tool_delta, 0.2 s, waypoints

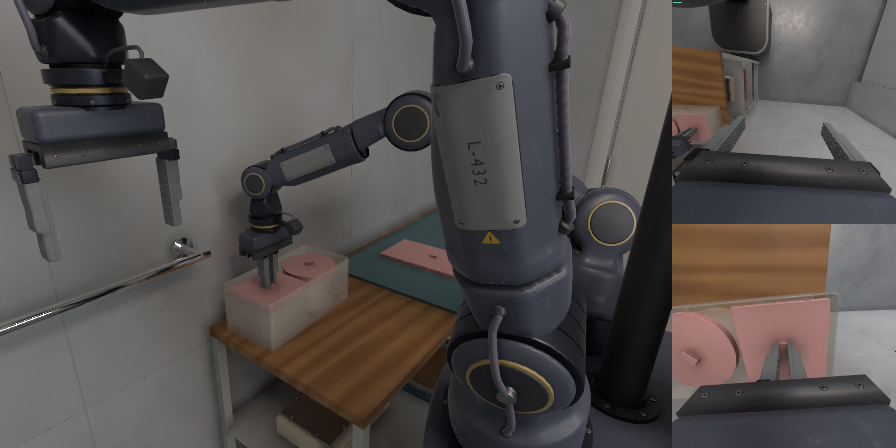R -144 419 802, 0 100 0, -59 0 -81, 11. L -220 147 393, 0 100 0, -63 0 -78, 110. Base. Camera 534, 0 34 94, 100 0 0

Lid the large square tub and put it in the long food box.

R500499498501500500517 L500500500500500500500 B500501500
